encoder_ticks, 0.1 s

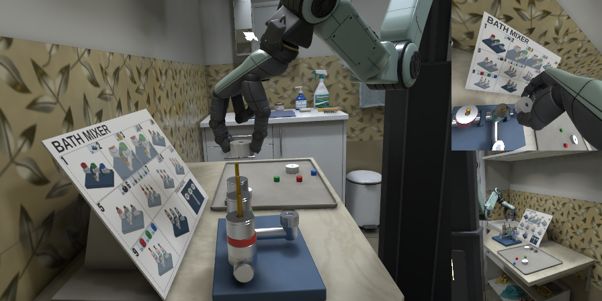R joints 8 28 88 -38 -104 65, 651 -198 216, 0 0 -100, 7 -100 0, 36, tips 19 29 148, 31 83 150, 8 84 150, -13 52 68. Torso joints 753. Base. Camera 1104 140 337, -75 -62 -23, -63 78 -7
2139,2372,3047,1621,862,2782,36,19,29,148,31,83,150,8,84,150,-13,52,68,753,0,0,2048

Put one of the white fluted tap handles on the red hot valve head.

2104,2439,2946,1621,873,2833,21,20,40,147,30,78,149,8,79,149,-13,52,68,753,0,0,2048
